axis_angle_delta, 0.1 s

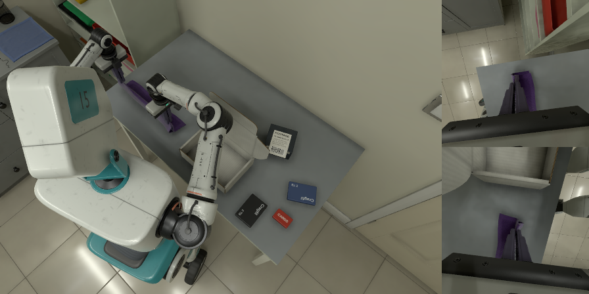R 441 117 884, 2 5 -100, -95 30 -1, 4. L 538 426 884, 2 5 -100, 95 -30 1, 4. Base. Camera -27 -361 1932, 39 18 -90, 43 -90 0

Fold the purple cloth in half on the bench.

right position: -3.0 0.9 -2.8; rotation: 0.17 0.92 0.36 0.2; gripper: 0.0
left position: -3.0 1.0 -2.8; rotation: -0.68 0.71 0.18 0.3; gripper: 0.0
base: 0.0 0.0 0.0
